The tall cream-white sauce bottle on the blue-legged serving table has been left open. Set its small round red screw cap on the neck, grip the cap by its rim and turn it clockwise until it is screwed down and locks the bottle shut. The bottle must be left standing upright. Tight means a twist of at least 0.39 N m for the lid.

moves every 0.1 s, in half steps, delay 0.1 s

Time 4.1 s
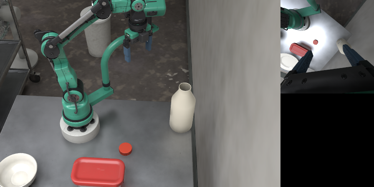C546 R499680465500600500575500566076

hold
R500508493500494500500
R499522482500482500500
R497540467498470501500
R495554456498458501500
R492566451500450500500
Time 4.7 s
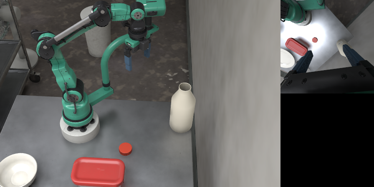C546 R499688459500600500560500580076

R490576448500444500500
R487578450500442500500
R485580451500440500500
R482584453500438500500
R480584454498440501500
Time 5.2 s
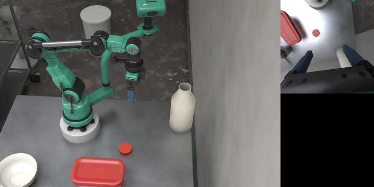C546 R495711444500600500505500600076

R479584457498440501500
R480584461500440500500
R479586464500440500500
R479586468498440501500
R480582474498448501500
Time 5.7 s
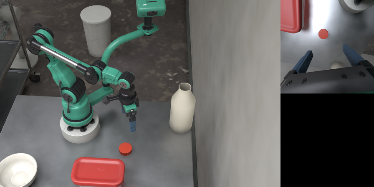C546 R490735434500600500452500588076

R483576480500460500500
R489560485500476500500
R494544494
R497526499
hold
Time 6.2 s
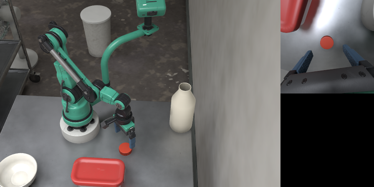C546 R487747432500600500440500580076

hold
R501504497500500500486
R501524497
R501544497
R502546499
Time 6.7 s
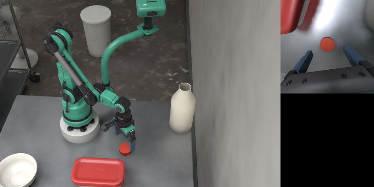C546 R488754431500600500440500580072

R500538500
R500526500
R500516500
R500512500
R500510500
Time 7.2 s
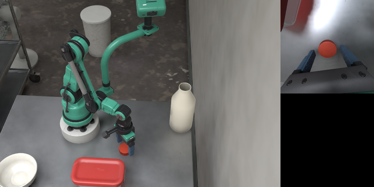C546 R488759432500600500440500580062

R500506500
hold
hold
R500500500501500502460
R500500500501500502460
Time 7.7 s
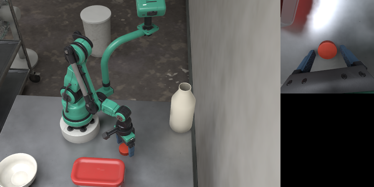C546 R488760432499600500440499580062

R500500500500500500460
hold
R500500500500500500460
R500500500500500500490
R500500500500500500490
R500500500500500500490
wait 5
R500486500
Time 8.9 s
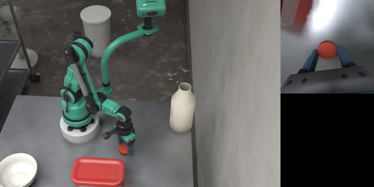C546 R488760432500600500440500580046

R500468500500496500500
R504448500500484500500
R507432500500470500500
R515420503500458500500
R525414506500450500500
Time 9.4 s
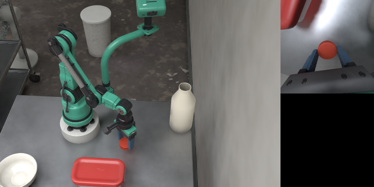C546 R489748432499600500428499570046

R534412510500444500500
R540416513499444498500
R548422518501446497500
R555426523502444499500
R558432528500444500500
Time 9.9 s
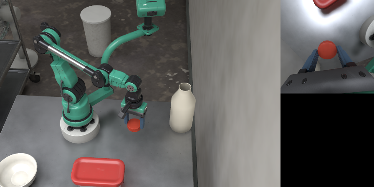C546 R499725435500600500404500527046

R561436534500444500500
R564442542500446500500
R563446549500446500500
R562454554502446499500
R559462558502446499500
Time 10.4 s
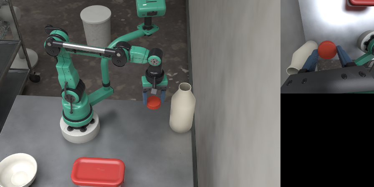C546 R515709446499600499403499477046

R552474558502452499500
R541484550500462500500
R530490540500476500500
R519496528502490499500
R510500517502496499500
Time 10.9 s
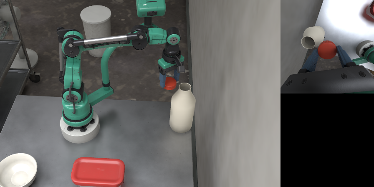C546 R526703460499600500416499445046

R504500507
hold
hold
R521504500
R543508498
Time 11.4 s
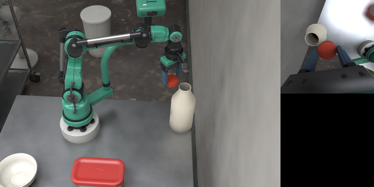C546 R530704461500600500417500444046

R552510497
R549512497
R536514498
R521512500
R509512499
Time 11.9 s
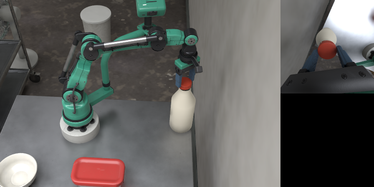C546 R539707461500600500417500444046

R503514501
R500514500
R500512500
hold
hold
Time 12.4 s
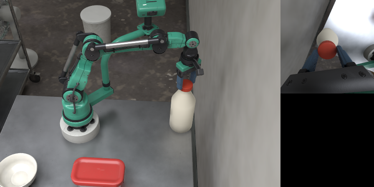C546 R540709461499600500417499444046

R500502500
R500498500
R497496499
R497498499
R498504501
R500510500
R500508500
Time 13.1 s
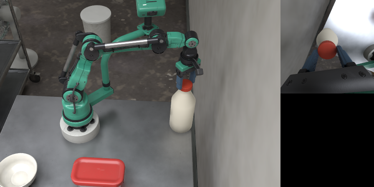C546 R539709461500600500417500444046

hold
hold
R500502500
R500496500
hold
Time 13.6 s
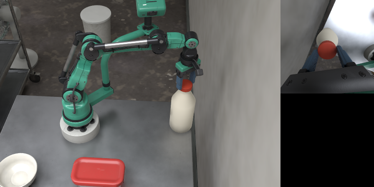C546 R539709461500600500417500444046

R499498503
R499506503
R500510500
R500508500
hold
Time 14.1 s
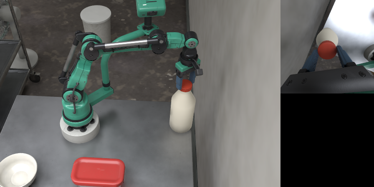C546 R539710461500600500417500444046

hold
hold
R500504500
R500516500
R500522500500512500500
R500520500500534500500
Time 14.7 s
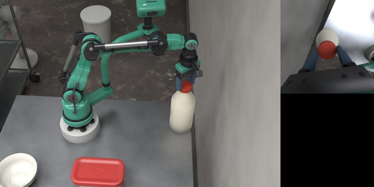C546 R539711461500600500417500445046

R500522500500558500500
R500520500500580500500
R500520500500596500500
R500518500500604500500
R500518500500610500500
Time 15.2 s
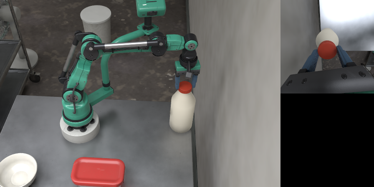C546 R539711461500600500400500507046

R500520500500610500500
R500520500500610500500
R500520500500608500500
R500520500498610501500
R500518500498610501500
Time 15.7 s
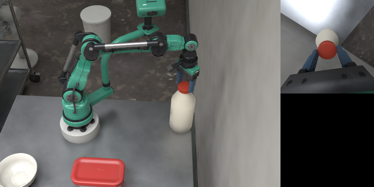C546 R539712461500600500452499587046

R500518500497608499500
R500518500497608499500
R500520500498608501500
R500520500498608501500
R500518500498608501500
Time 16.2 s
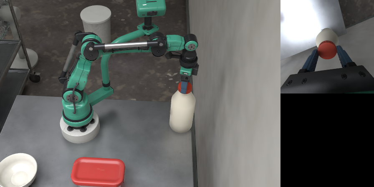C546 R539712461500600500554500584046

R500518500498610501500
R500518500498610501500
R500518500498604501500
R500518500498598501500
R500518500498588501500
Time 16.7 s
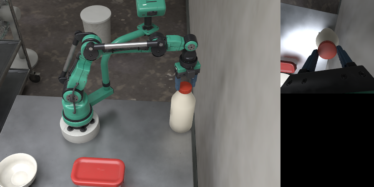C546 R539712461500600500599500512046

R500518500498572501500
R500518500498554501500
R500518500498538501500
R500518500498530501500
R500520500500526500500
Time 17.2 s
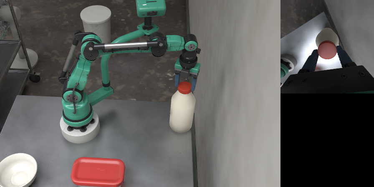C546 R539712461500600500591500458046

R500518500500528500500
R500518500500528500500
R500518500500528500500
R500518500500530500500
R500518500500530500500
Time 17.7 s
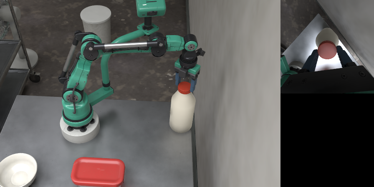C546 R539712461500600500580500440046

R500518500500530500500
R500518500500524500500
R502520499500516500500
R502518499500512500500
R500500500500498500500
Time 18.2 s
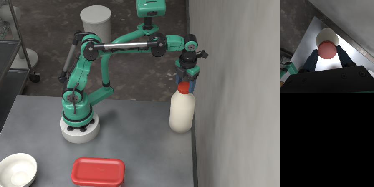C546 R539712461500600500568500427046

hold
hold
hold
hold
R500500500500500500514
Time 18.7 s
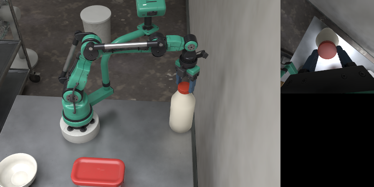C546 R539712461500600500569500428046

R500498500500500500530
R498484501
R497466499
R491444501
R486432499
R484436500
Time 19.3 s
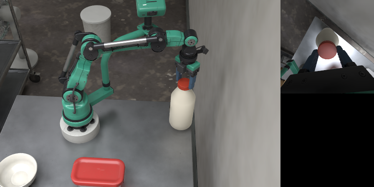C546 R538703461500600500569500428048

R486452499
R490474499
hold
hold
hold
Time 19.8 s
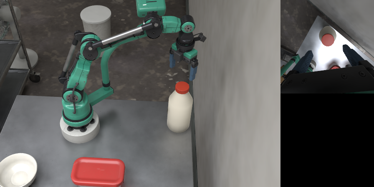C546 R535695461500600500569500428076

hold
hold
hold
hold
hold
